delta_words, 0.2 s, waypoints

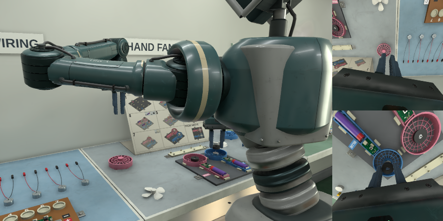R 210 359 1007, -1 100 -1, -100 -1 -6, 31. L -159 185 859, 0 100 1, -95 0 -31, 12. Base. Camera 417, 0 21 98, 100 -1 0

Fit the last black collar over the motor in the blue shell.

R left 1 down 1 tipaway 0 close 5 B500500500
